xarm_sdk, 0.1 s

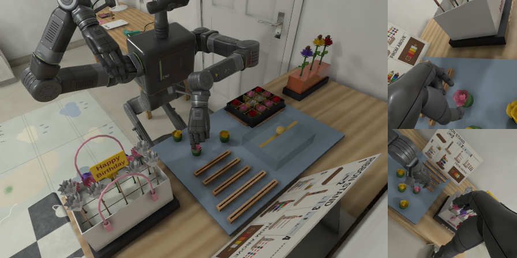R 296 -325 354, 0 0 -100, 99 11 0, 96, tips 15 -12 123, 21 106 124, 4 106 125, -13 107 122, -28 104 102. L 502 -179 81, 0 0 -100, -70 71 0, 29, tips 15 -16 124, 15 -78 126, 7 -43 74, -10 -40 66, -22 -39 59. Base. Camera 1020 -546 723, -60 42 -67, 62 78 -6
right.set_servo_cartesian([296.1, -325.0, 353.7, 179.9, 0.1, 96.1])
right.set_gripper_position(850)
right.move_thumb(15.0, -12.1, 123.0)
right.move_index(21.1, 105.7, 124.2)
right.move_middle(4.0, 106.4, 125.3)
right.move_ring(-12.5, 106.7, 121.6)
right.move_little(-28.1, 104.4, 102.2)
left.set_servo_cartesian([502.2, -178.9, 81.2, -180.0, 0.1, -135.4])
left.set_gripper_position(260)
left.move_thumb(15.2, -16.1, 124.3)
left.move_index(14.8, -77.6, 125.5)
left.move_middle(6.6, -43.3, 73.9)
left.move_ring(-9.9, -40.2, 65.8)
left.move_little(-21.6, -39.2, 59.5)
base.move(0.0, 0.0, 0.0)

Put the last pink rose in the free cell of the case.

right.set_servo_cartesian([296.0, -324.8, 354.1, 179.9, 0.1, 96.1])
right.move_thumb(14.9, -12.0, 123.1)
right.move_index(21.1, 105.6, 124.3)
right.move_ring(-12.6, 106.7, 121.6)
left.set_servo_cartesian([503.1, -179.8, 66.1, -179.9, 0.1, -135.4])
left.set_gripper_position(195)
left.move_thumb(15.2, -21.3, 124.3)
left.move_index(14.8, -72.4, 125.5)
left.move_middle(6.6, -43.3, 74.1)
left.move_ring(-10.0, -40.1, 65.8)
left.move_little(-20.9, -39.3, 58.9)
base.move(0.0, -0.2, 0.0)
